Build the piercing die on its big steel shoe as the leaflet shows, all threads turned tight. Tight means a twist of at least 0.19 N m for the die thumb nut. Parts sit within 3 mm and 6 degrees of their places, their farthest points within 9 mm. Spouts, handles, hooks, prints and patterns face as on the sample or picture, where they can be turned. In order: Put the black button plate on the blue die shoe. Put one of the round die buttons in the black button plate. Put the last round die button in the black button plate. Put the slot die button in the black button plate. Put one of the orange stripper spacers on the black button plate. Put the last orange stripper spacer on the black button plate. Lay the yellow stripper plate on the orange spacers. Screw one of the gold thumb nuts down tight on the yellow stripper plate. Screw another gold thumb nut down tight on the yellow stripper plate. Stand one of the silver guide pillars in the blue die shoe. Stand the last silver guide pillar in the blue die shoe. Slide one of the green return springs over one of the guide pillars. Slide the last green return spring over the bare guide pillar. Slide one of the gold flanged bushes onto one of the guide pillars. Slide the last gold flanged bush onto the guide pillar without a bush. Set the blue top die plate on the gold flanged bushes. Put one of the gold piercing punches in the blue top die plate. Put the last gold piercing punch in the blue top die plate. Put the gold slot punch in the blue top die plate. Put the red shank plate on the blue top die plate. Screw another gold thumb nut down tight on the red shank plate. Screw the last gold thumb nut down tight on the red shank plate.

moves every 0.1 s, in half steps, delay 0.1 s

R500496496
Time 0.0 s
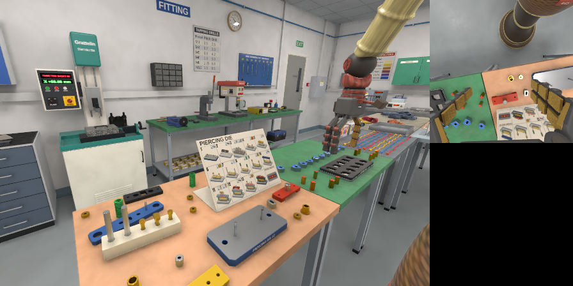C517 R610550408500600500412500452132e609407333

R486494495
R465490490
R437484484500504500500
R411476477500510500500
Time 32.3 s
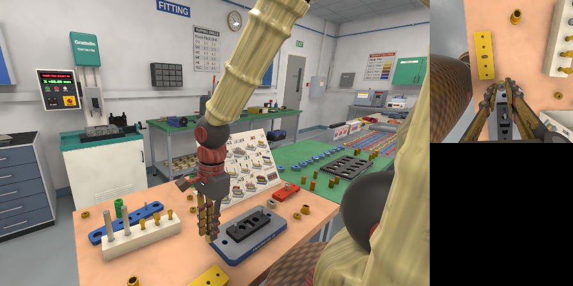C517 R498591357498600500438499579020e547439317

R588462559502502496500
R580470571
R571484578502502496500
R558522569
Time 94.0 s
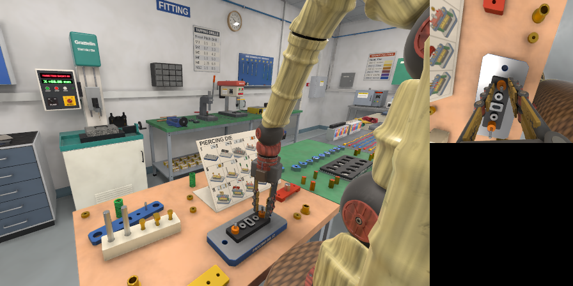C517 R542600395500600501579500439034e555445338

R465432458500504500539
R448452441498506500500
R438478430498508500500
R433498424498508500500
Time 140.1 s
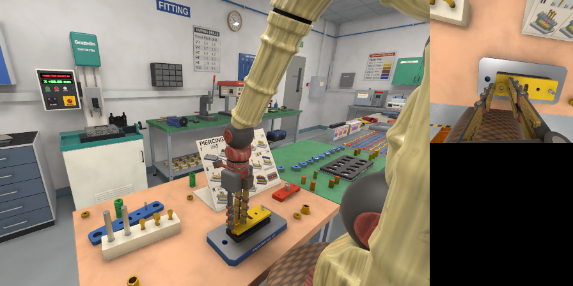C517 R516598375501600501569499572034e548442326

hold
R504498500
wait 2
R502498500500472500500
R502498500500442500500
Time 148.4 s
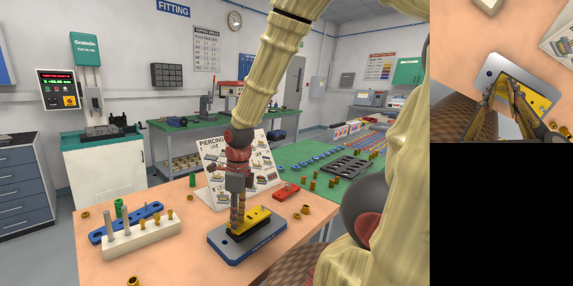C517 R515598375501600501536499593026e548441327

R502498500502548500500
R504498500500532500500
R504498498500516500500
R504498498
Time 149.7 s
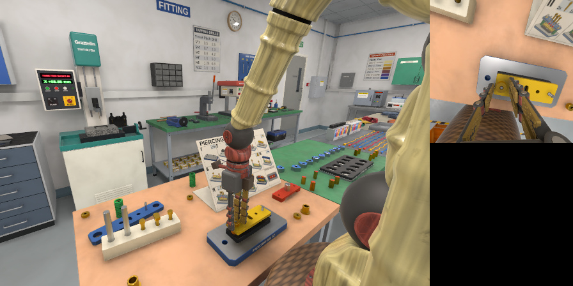C517 R516598375501600501563498577037e548442326

R508454502500494502500
R525436509500474502500
R543432518500452500507
R562448528500434498500
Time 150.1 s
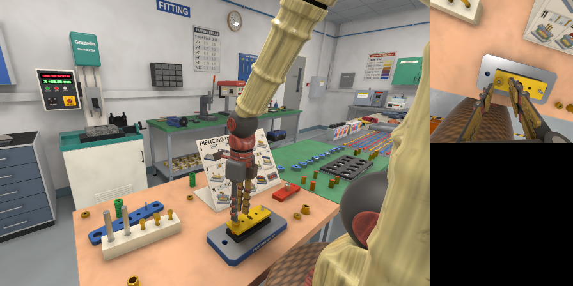C517 R519588376500600501553499585037e553439320

R574470534498424498500
R580490537498422498500
R582504537500420500500
R584512535500420500500
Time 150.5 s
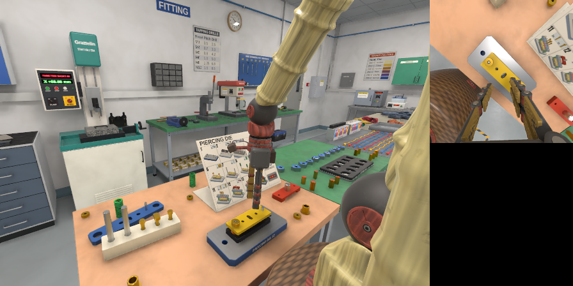C517 R533583383500600501503499600044e558437316

R584516533500420498500
R582516533502422496500
R582518533502422498500
R582518535500420498500
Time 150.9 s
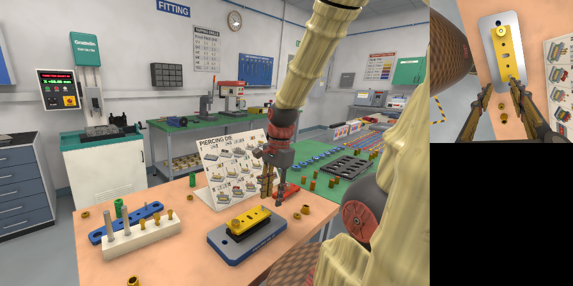C517 R550586391499600500448499586044e560438322

R582522535500420498500
R580524535502420498500
R578530531502422498500
R576538532502428496500
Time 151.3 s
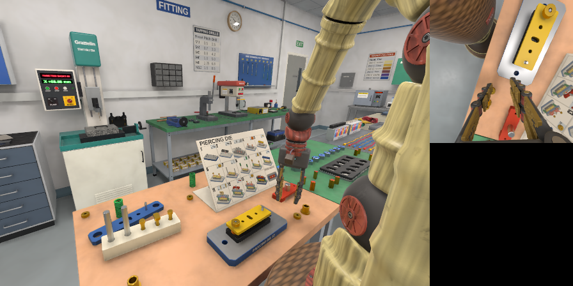C517 R567591399498600500410498543044e564440332

R570548528500438496500
R549550519500462498500
R527548510502484498500
R510532503
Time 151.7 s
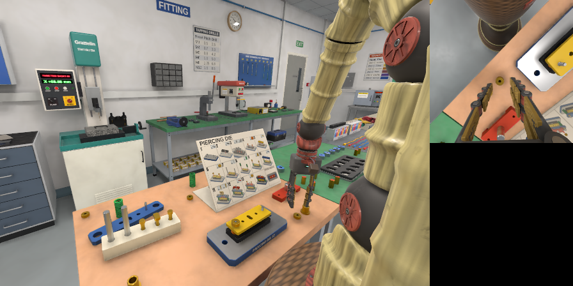C517 R579601405499600499400499509044e570446344

R502518498
R500508496
R500504496
R500500498
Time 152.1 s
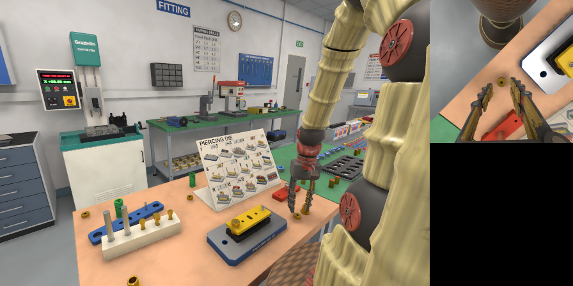C517 R580605405500600500400500508044e571448348

R500500498
hold
hold
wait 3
R496496496
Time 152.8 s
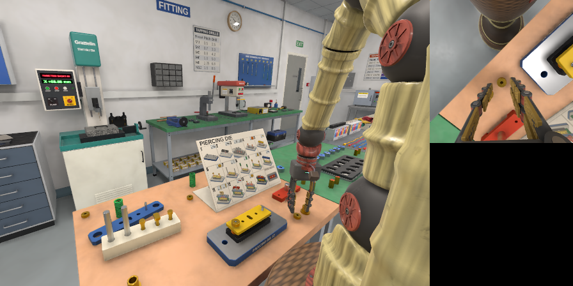C517 R580606405500600500400500508044e571449349

hold
hold
hold
R498510498
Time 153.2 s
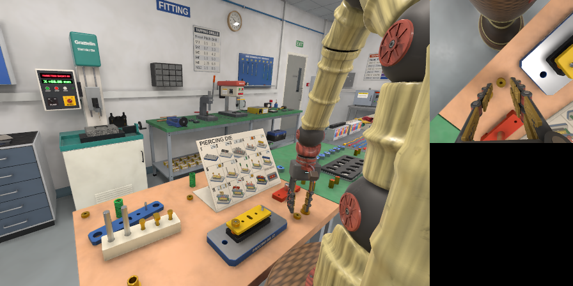C517 R579606405500600500400500508044e571449349

R498524498
R498530498500502500500
R498524500
R498516498
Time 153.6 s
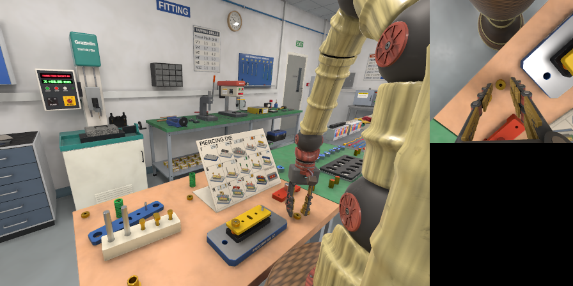C517 R579611405500600500400500509044e571451352

R500508496
R500502496
hold
hold
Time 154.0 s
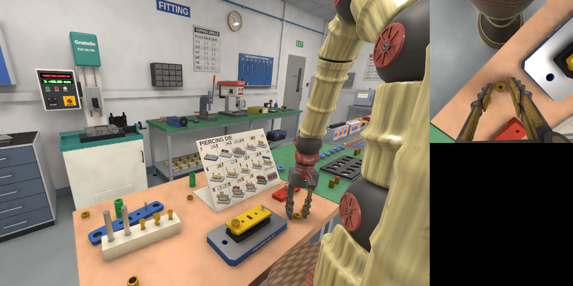C517 R579613405500600500400500509044e571453354

R500496498500500500460
R500496498500500500460
R500498498500500500460
hold
R500496498500500500460
hold
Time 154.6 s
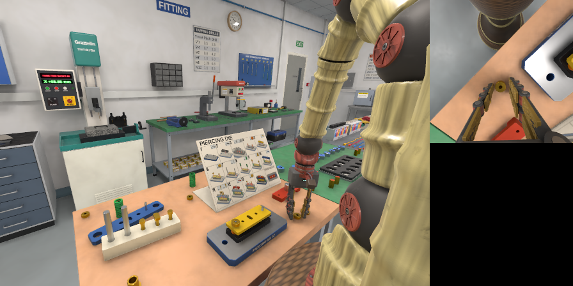C517 R579613405500600500400500509034e571453355

hold
R498498496
hold
hold
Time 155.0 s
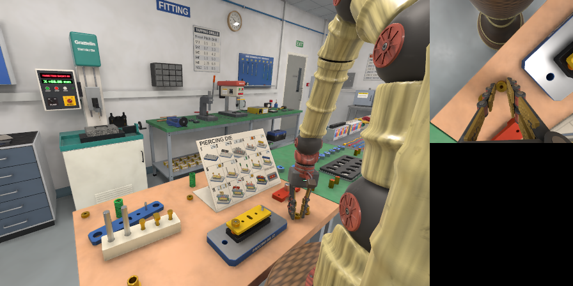C517 R579613405500600500400500509026e571453354

R500496498
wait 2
R498476496500496500500
R494456496500486500500
R488450495500462500500
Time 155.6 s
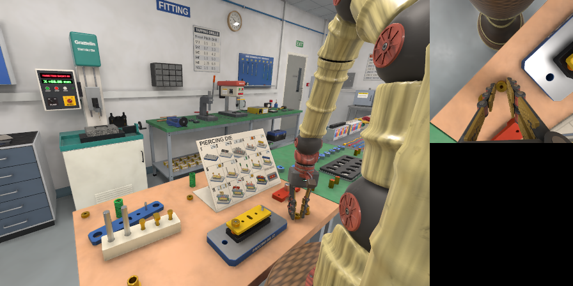C517 R579612405500600500400500508025e571452353

R484458493500436500500
R480466495500424500500
R478472493500422500500
R478476493500420500500
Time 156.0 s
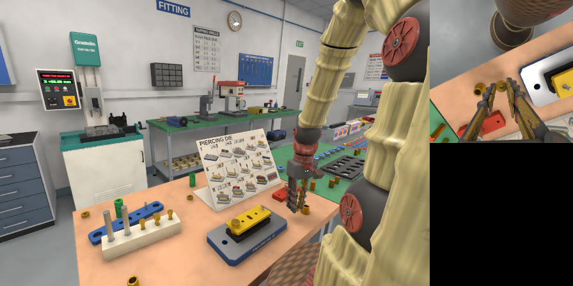C517 R576603404500600500405500469025e569447346

R477476491500420500500
R475476489500420502500
R473478490500422502500
R471480492500422500500
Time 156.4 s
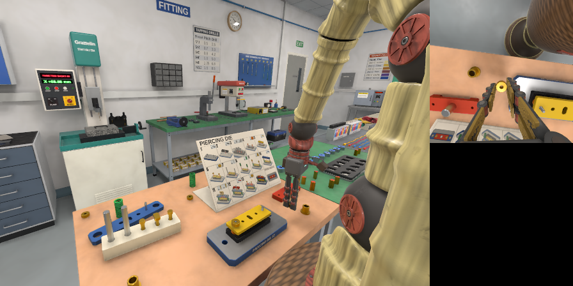C517 R571599402500600500438500422025e566444341

R472482494500420500500
R471482492498420500500
R473482490498420500500
R473484490500422500500
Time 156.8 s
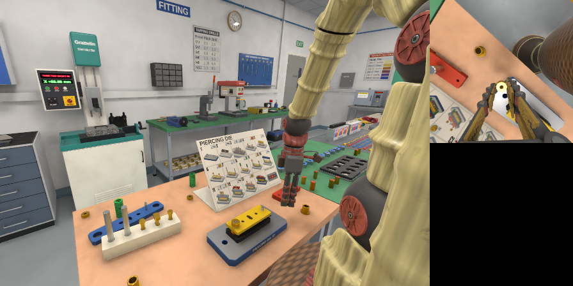C517 R565595401500600500491500400025e564443338

R471484490500422502500
R471484492500420502500
R471484492500420502500
R471486492500420500500
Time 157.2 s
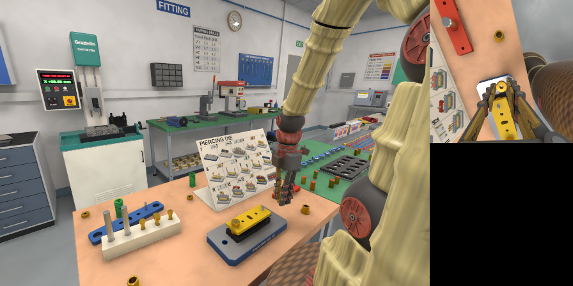C517 R559593399500600500547500412025e562441334

R469486492500420500500
R471486492500422500500
R471486490500422502500
R467486488498422502500
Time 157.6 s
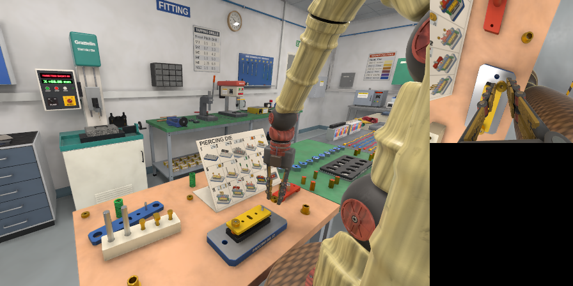C517 R552590398501600500588499452025e560440331

R463488488498426500500
R461496488500450500500
R463506490500478502500
R478510493
